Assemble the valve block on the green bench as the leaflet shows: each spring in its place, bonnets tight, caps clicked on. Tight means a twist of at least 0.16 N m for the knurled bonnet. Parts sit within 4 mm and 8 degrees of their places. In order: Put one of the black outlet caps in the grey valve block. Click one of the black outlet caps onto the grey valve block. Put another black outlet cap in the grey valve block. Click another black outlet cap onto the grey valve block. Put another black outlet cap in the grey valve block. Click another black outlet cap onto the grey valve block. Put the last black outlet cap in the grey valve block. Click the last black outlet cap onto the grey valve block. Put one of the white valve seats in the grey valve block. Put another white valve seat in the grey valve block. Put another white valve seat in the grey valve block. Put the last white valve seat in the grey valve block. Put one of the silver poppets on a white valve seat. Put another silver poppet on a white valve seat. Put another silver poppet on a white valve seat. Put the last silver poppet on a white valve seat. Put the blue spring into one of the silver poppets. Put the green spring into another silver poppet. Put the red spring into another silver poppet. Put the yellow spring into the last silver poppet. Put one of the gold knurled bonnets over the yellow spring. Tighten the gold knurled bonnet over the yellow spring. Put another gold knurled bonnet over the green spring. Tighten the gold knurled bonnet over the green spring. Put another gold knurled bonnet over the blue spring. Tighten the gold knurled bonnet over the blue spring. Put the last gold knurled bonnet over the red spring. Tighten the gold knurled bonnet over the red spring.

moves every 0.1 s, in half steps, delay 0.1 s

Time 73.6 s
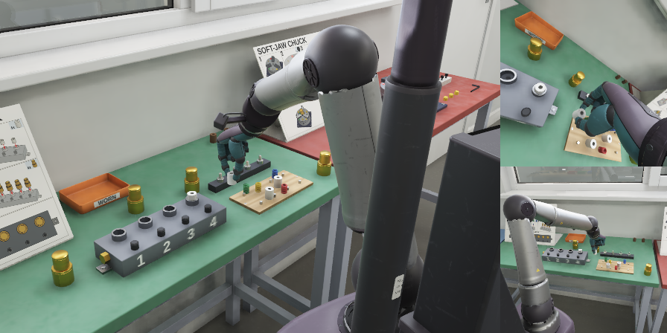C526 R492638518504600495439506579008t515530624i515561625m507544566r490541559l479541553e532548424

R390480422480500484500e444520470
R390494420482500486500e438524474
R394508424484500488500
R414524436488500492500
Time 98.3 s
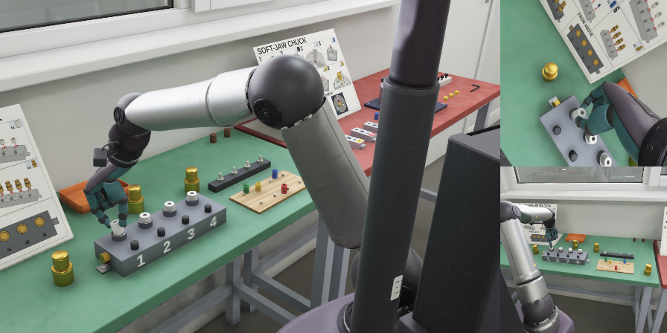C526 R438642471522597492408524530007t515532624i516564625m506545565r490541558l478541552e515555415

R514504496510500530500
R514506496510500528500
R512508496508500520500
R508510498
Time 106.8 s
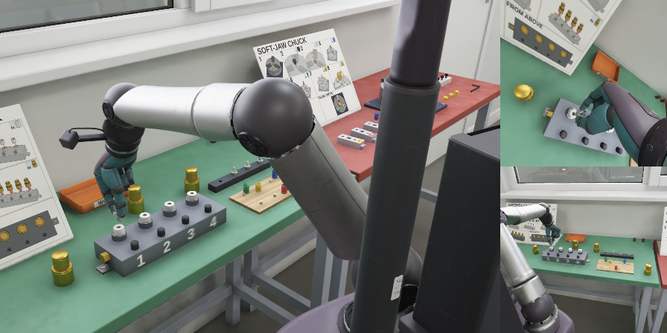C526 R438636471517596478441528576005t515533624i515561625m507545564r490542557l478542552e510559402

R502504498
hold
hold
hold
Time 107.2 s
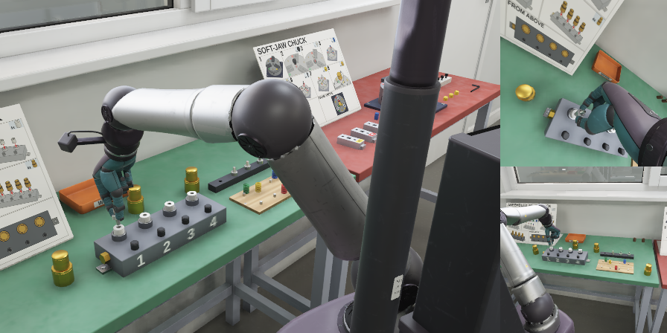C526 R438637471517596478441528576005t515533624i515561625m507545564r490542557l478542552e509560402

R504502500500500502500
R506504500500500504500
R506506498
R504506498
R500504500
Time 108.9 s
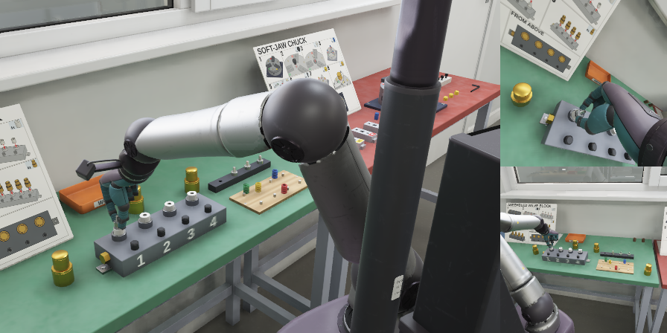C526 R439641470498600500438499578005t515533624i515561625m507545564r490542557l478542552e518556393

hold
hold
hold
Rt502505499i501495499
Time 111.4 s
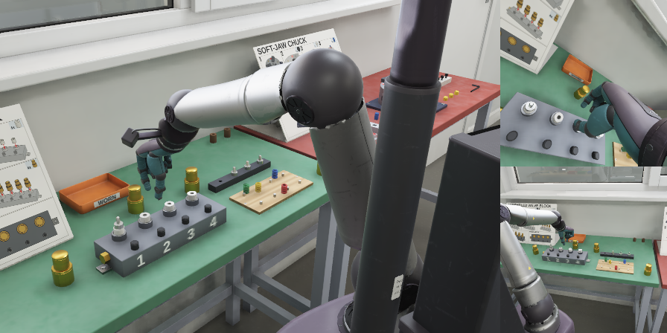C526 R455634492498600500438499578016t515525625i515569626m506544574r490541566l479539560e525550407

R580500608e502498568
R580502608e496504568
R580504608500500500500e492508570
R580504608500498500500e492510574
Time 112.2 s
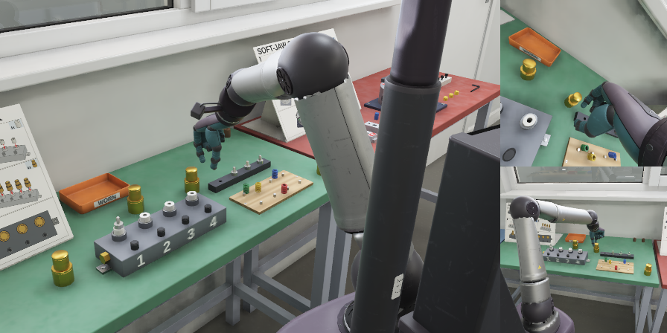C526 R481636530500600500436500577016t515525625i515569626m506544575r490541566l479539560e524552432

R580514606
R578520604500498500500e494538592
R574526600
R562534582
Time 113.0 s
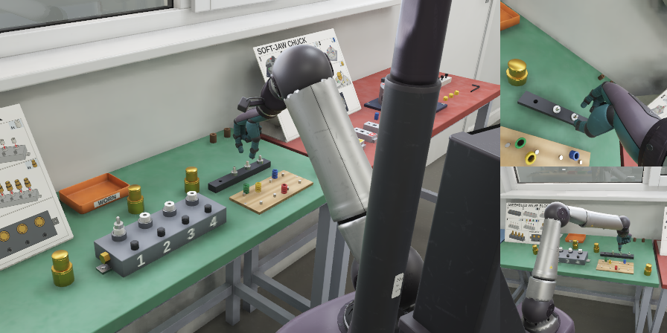C526 R503644561500600499436501577016t515525625i515569626m506544575r490541566l479539560e524562459

R500504498
hold
hold
hold
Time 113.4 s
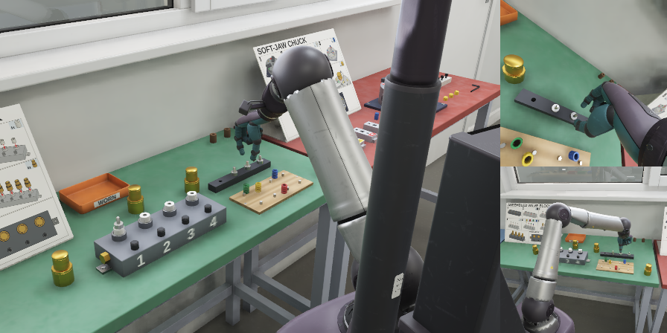C526 R503645561500600500436500577016t515525625i515569626m506544575r490541566l479539560e524563460

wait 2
R502508500
R502518500
R502532500
R502536498
R502536498
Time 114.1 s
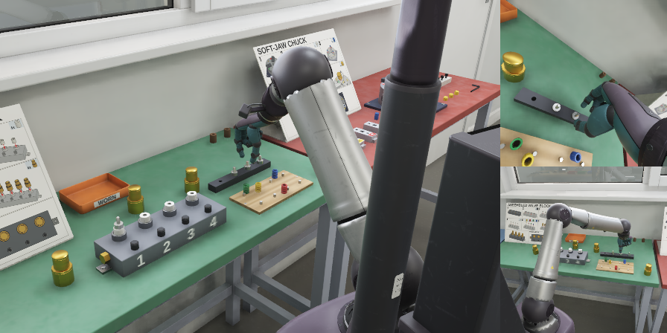C526 R503648561500600500436500577016t515525625i515569626m506544575r490541566l479539560e524563460

R502530498
hold
hold
hold
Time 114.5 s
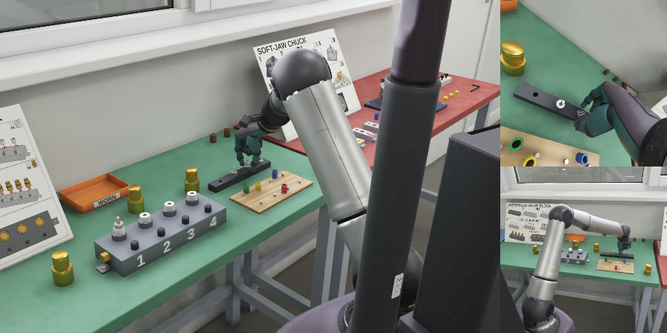C526 R504654561500600500436500577016t515525625i515569626m506544575r490541566l479539560e524565462

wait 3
R500500498
hold
hold
Rt500506500i500493500
hold
Rt500506500i500493500
Rt500502499i500495499
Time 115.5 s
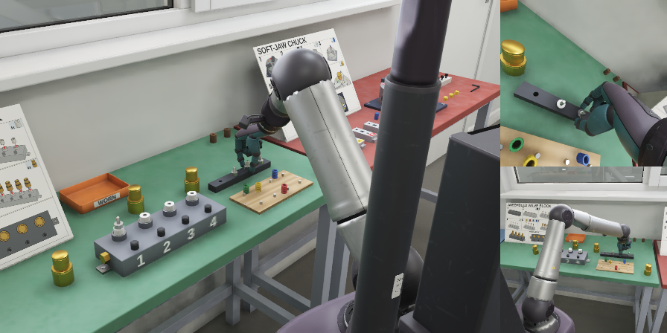C526 R503654561500600500436500577011t515529625i515565626m506544575r490541566l479539560e524565462

Rt500506498i501492497m500500498r500500498l500500498
Rt501509498i502489497m500500497r500500497
R502496498m500500497l500500497
R502492498m500500497r500500497
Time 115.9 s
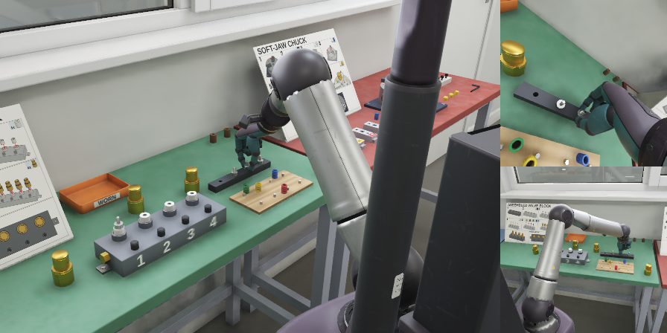C526 R503654561500600500436500577005t515532624i516561625m507544573r490541564l479540558e524565462

R500482498m500500497l501500498
R500472498m500500497r499500497l501501498
R500456498m500500497r499500497l500500498
R498444494e494490478
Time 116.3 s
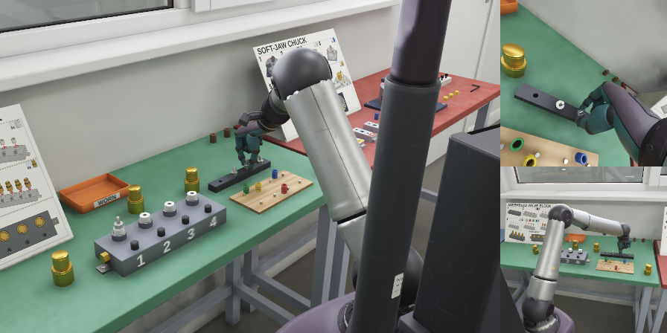C526 R503651561500600500436500577005t515532625i516560626m507544569r490541561l479540555e524564461

R486434476498500498500m500500497r500501498l500500498e490482462
R468434446496500494500
R450442416492500492500
R440454398488500490500m500500499r500501499l500501499
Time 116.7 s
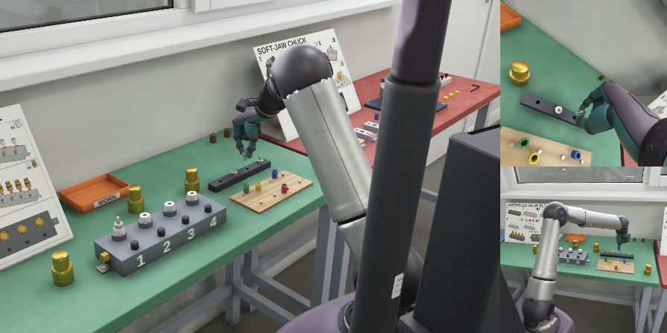C526 R501642557501600499436501577005t515532625i516560626m507544566r490541558l478540553e523561455

R434466390484500488500
R432476386484500486500
R430484384482500486500e478488424
R430488384482500486500
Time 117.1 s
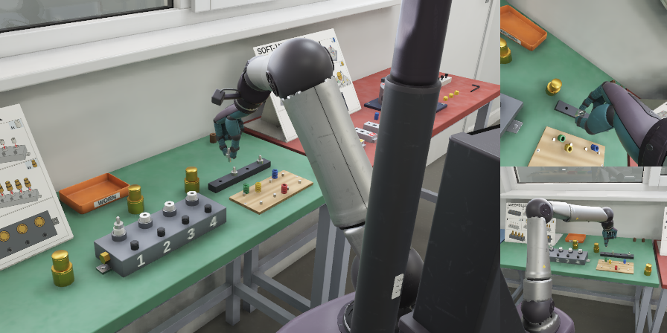C526 R490635539507599491436511576005t515532625i516560626m507544565r490542557l478541552e521556441

R430494386484500488500
R430498386486500488500
R438504394488500490500
R450512412
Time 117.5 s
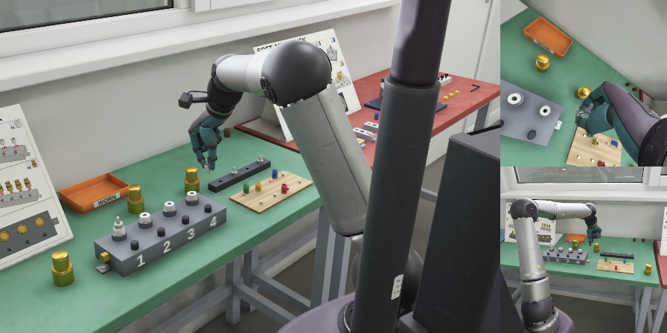C526 R478634519515597482438523575005t515532625i516560626m507544565r490542557l478541552e519554429

R468516440
R484514468
R494508488498500500500
R500504498
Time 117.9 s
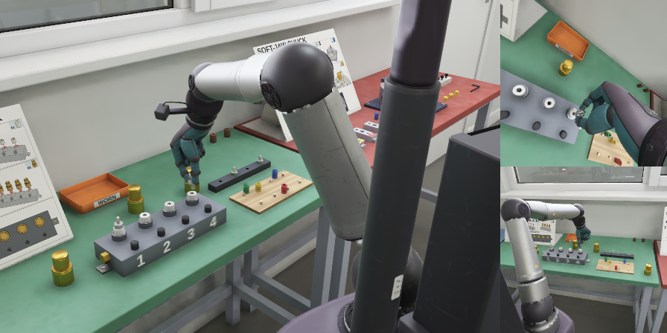C526 R471636507518596479439527574005t515532625i516560626m507544565r490542557l478541552e519553423

R502504500
hold
hold
hold
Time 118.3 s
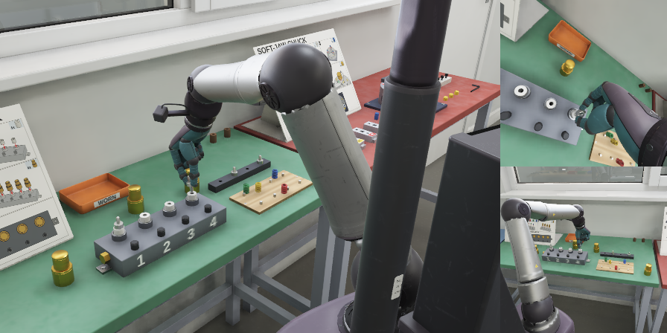C526 R471637506518596478439528574005t515532625i516560626m507544565r490542557l478541552e518553423

hold
hold
R504498500
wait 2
R504502500
R504504502498500498500
R504506502
R502506502e488506502
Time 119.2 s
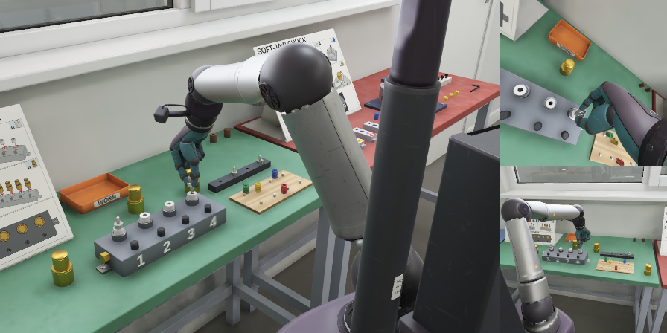C526 R472638507518596478439528574005t515532625i516560626m507544565r490542557l478541552e518553424

Re490506500
R500502500
R500502502
R500502502500500502500t502508498i501493498
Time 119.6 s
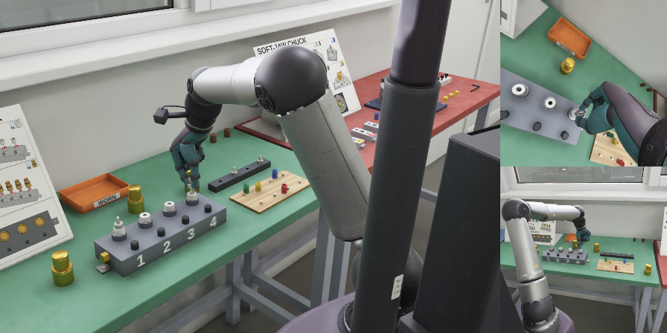C526 R472639507519596478439529573005t515532625i516560626m507544565r490542557l478541552e516554424

R504502498508500508500
R508500492518500516500
R510498488526500522500
R512498488526500522500
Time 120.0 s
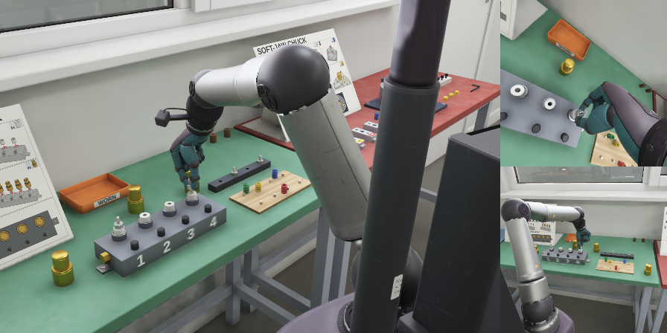C526 R471639507515597481438524574005t516532625i516560626m507544565r490542557l478541552e519553423

R510504490524500520500
R510508492520500516500
R506512494514500510500
R504510498
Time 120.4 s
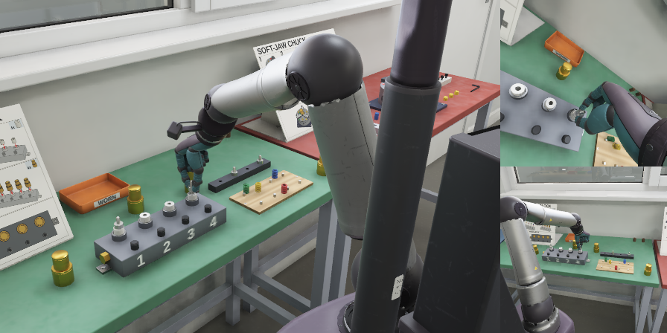C526 R472640506503600495436506577005t516532625i516560626m507544565r490542557l478541552e528549419

R502508500502500502500
hold
R504500500
hold
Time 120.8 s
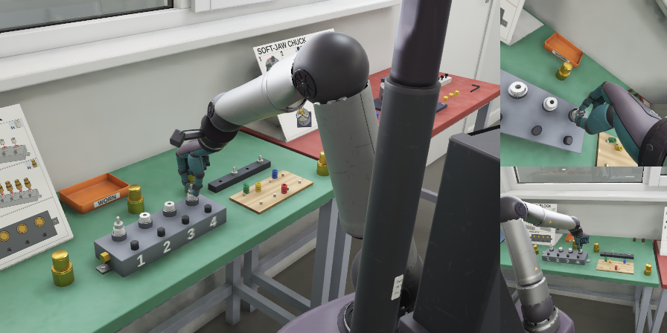C526 R472642506501600498436502577005t516532625i516560626m507544565r490542557l478541552e529548419

hold
hold
Rt500504499i500496499
Rt500499500i500499500
Rt500498500i500502500
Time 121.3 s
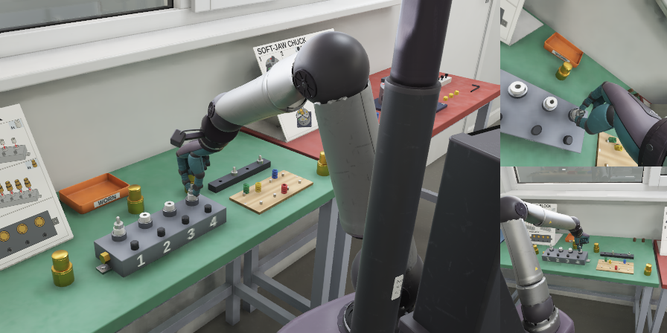C526 R472642506501600498436502577005t516532625i516561626m507544565r490542557l478541552e529548419

Rt500496500i500504500
Rt500493500i500508500m500500502r500500502l500500502
Rt499495500i499507500m500501504l500500503
Ri499504500m500500504r500497504l500500503
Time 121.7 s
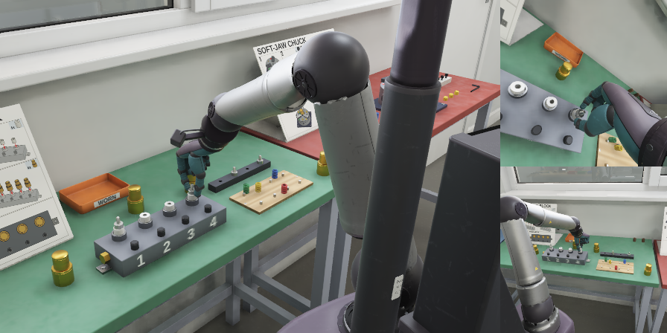C526 R472642506501600498436502577014t516526625i516567626m507544566r490542558l478541553e529548419

Ri499500500m499500504r500497504l501498504
Rr500498504
Rm500500502l501499503
R502488498m500500502r500500502
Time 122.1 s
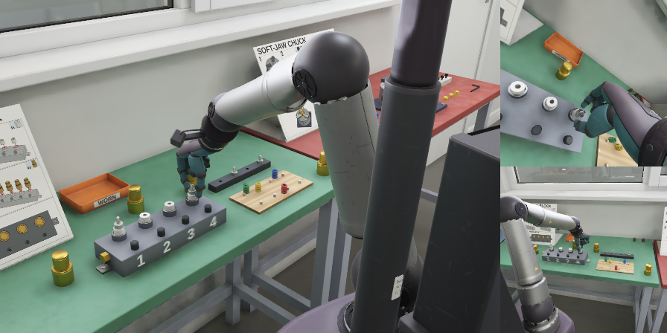C526 R472642506501600498436502577017t515525625i515569626m506544570r490539563l479539558e529548419

R502472498m500500502r500501501
R508460508m500500502r500501501l500500501
R518458524m500500502r500501501
R532468548
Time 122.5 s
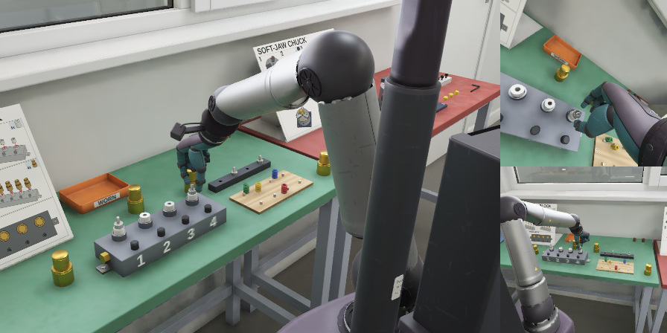C526 R473637506501600498436502577017t515525625i515568626m506544573r490540565l479539559e530548418

R550480574
R562488596m500500501e480510552
R570494608500502502500e474516564
R570498610502502502500
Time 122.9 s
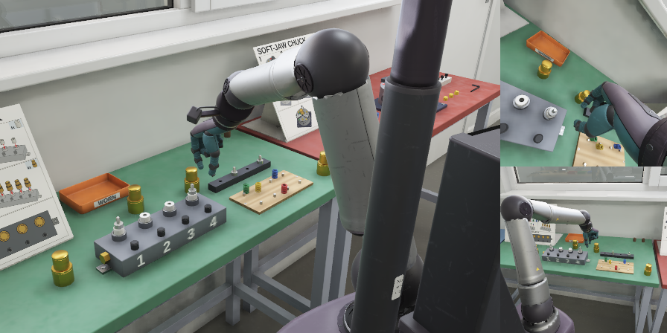C526 R481634519501600498436502577016t515525625i515568626m506544574r490540566l479539560e530548423

R572502610
R572504610502502500500
R574506612
R574510612502502500500
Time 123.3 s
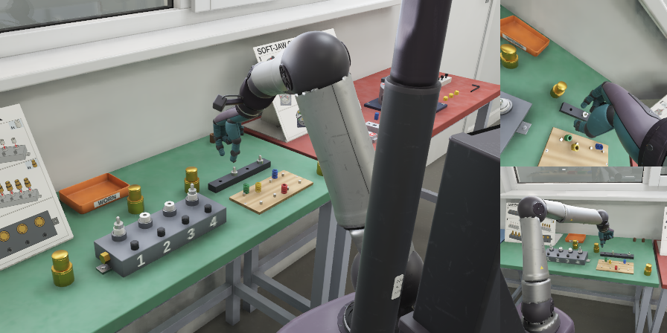C526 R492634539501600499437501578016t515525625i515568626m506544574r490540566l479539560e526552436

R572514610502502502500e492542594
R570518608502502502500
R570526606
R562534594
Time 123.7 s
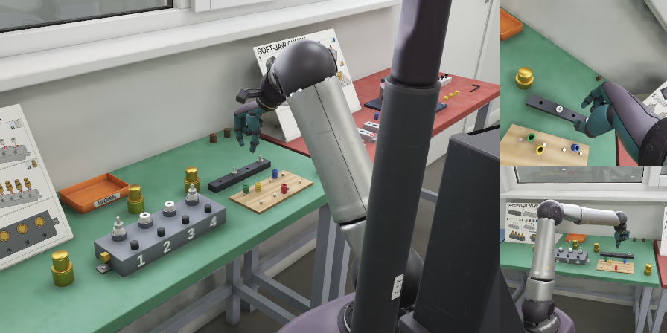C526 R504637558501600499438501578016t515525625i515568626m506544574r490540566l479539560e524559452

R548544570
R530540544502502502500
R514528520
R506514506
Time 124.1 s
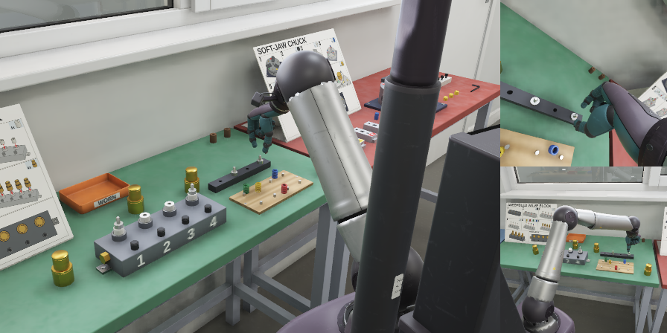C526 R512644570500600499438501578016t515525625i515568626m506544574r490540566l479539560e526566466

R502506500
hold
hold
hold
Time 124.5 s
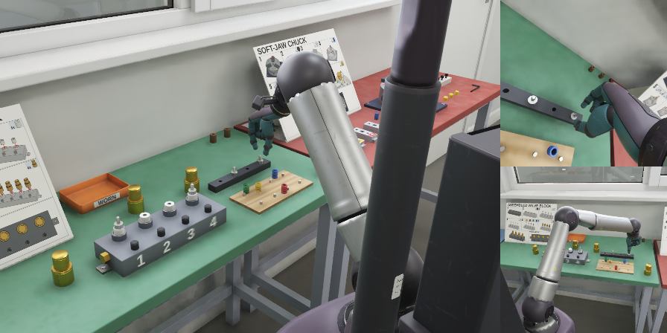C526 R512646570500600500438500579016t515525625i515568626m506544574r490540566l479539560e527567467

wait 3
R500498498
hold
hold
R502508498
R502518498
R502532498
R500536498
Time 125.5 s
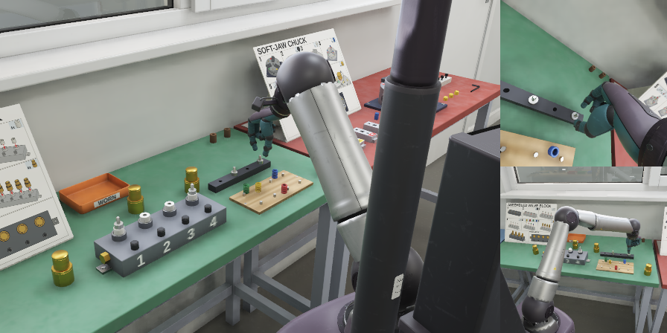C526 R512647570500600500438500579016t515525625i515568626m506544574r490540566l479539560e526567467

R500534498
R500528498
R502518498
hold
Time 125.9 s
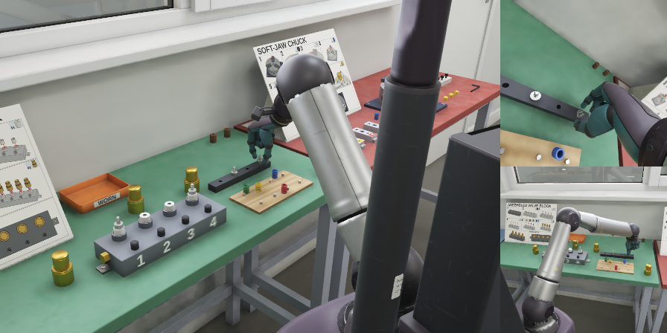C526 R512653570500600500438500579016t515525625i515568626m506544574r490540566l479539560e526569468

hold
hold
R502498500t500506500i501493500
hold
Rt500506500i501492500
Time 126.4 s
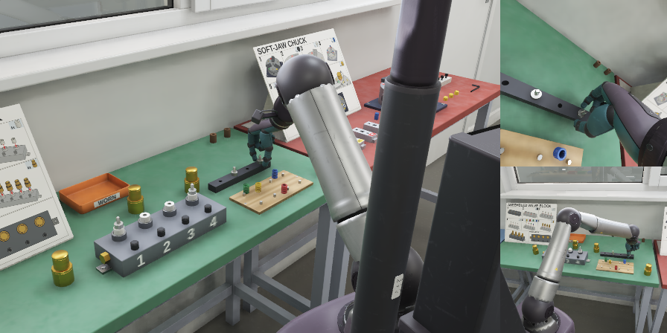C526 R512654570500600500438500579014t515526625i515567626m506544574r490540566l479539560e526569469

R502498500t500501499i500496499
R502494500t500506498i501491497m500500499l500500499
R504488500t500509498i501489497m500500497r500500497l500500497e492502498
R502476498l501500497
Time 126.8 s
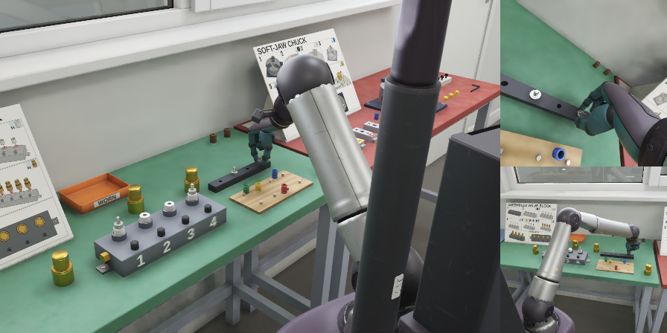C526 R512653570500600500438500579007t515531624i516561626m506544574r490540566l479539559e527569469

R502464498m500500497r500500497
R500448496t501507498m500500497r500500497l501501498
R496434490m500500497l500500498
R480420470498500498500m500500497r500500497l500500498
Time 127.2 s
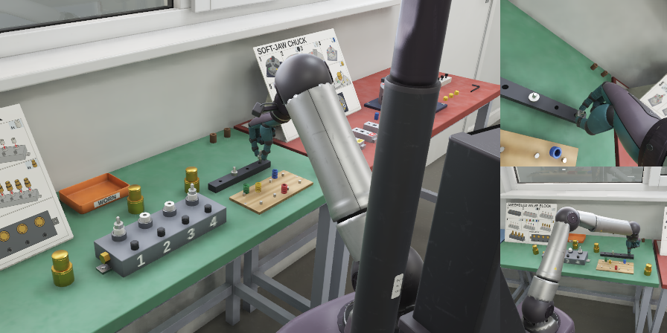C526 R512648570500600500438500579005t515532624i516559626m506544570r490540562l479540556e526568467

R462414446496500496500m500500497l500500498
R444422420494500494500
R434436406492500494500m500500497r500501499l500501499e476462416
R430454398490500492500e476468414
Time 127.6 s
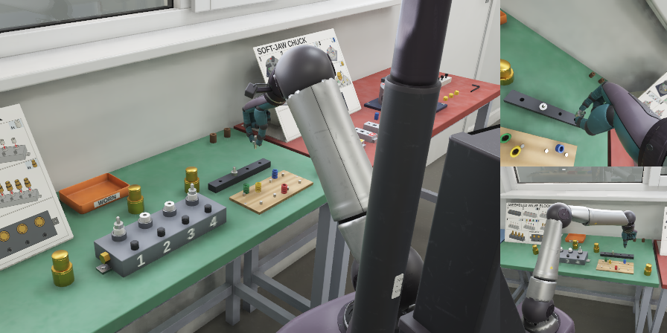C526 R507635563501600499438502579005t515531624i516559626m507544567r490540559l479540553e525562458

R428464394488500492500e478472416
R426472392488500492500r499501499l500501499e484476418
R424478390488500492500
R424486390488500490500
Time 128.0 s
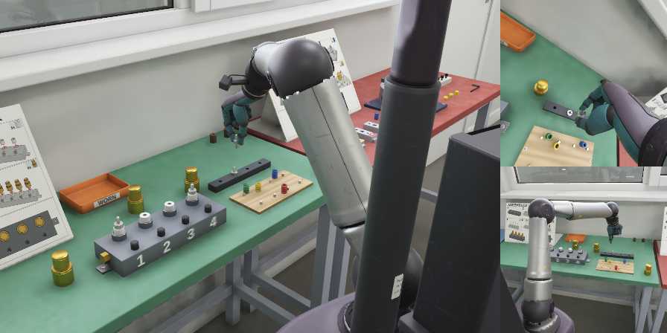C526 R495628545506600493439509578005t515531624i516559626m507544565r490541558l478541553e521556443

R424490390488500490500
R424494390488500492500
R424498390488500492500e490494438
R424506390490500492500e488498442
